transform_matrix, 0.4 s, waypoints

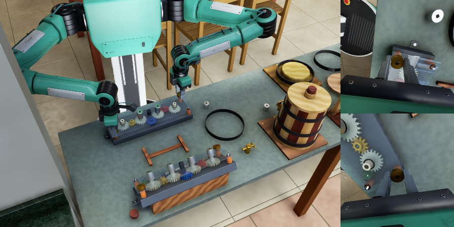R 535 -118 74, 0 0 -100, 99 -11 0, 28. L 381 193 74, 0 0 -100, 97 26 0, 27. Base. Camera 1423 -75 1092, -67 14 -73, 21 98 -1
right matrix: 0.109 0.994 0.000 0.535 0.994 -0.109 -0.001 -0.118 -0.001 0.000 -1.000 0.074; gripper: 0.028
left matrix: -0.260 0.966 0.000 0.381 0.966 0.260 0.001 0.193 0.001 0.001 -1.000 0.074; gripper: 0.027
base: 0.000 0.000 0.000

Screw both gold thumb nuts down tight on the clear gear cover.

right matrix: 0.057 0.998 0.006 0.535 0.998 -0.057 -0.002 -0.118 -0.002 0.006 -1.000 0.073; gripper: 0.038
left matrix: -0.311 0.950 -0.002 0.381 0.950 0.311 0.001 0.193 0.002 -0.001 -1.000 0.074; gripper: 0.038
